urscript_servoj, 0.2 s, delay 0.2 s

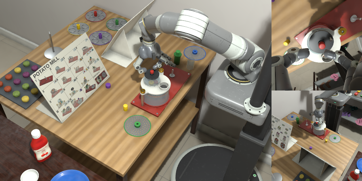R joints -64 49 -67 121 39 65 72, 497 70 191, -4 -2 -100, -59 -81 4, 34, tips 0 -30 158, 30 125 157, 0 28 160, -30 124 157. Torso joints 893. Camera -149 1188 1373, 38 -58 -72, -84 -55 0
servoj([-1.1119, 0.8571, -1.1753, 2.1069, 0.6790, 1.1260, 1.2535])
rq_move(197)
set_thumb([0.000, -0.030, 0.158])
set_index([0.030, 0.125, 0.157])
set_middle([0.000, 0.028, 0.160])
set_ring([-0.030, 0.124, 0.157])
set_torso([0.893])

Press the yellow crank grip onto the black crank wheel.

servoj([-1.1500, 0.8129, -1.0609, 2.0163, 0.5928, 1.0549, 1.0210])
rq_move(194)
set_thumb([0.000, -0.031, 0.158])
set_middle([0.000, 0.029, 0.160])
set_ring([-0.030, 0.125, 0.157])
